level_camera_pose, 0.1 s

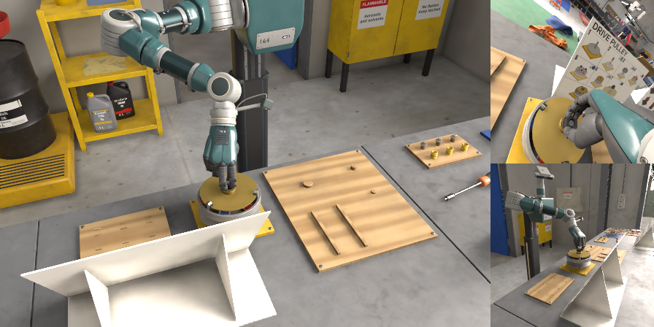R -58 681 804, -1 100 0, -8 0 -100, 17, tips 14 30 124, 24 59 125, 5 65 125, -10 43 56, -22 41 51. Base. Camera 1670, -2 62 79, 100 3 0
R486670451499600500492500400017t500500500i500500500m500500500r500500500l500500500 B500500500

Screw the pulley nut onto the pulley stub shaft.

R485671450499600501447500415002t503532486i497488496m500480491
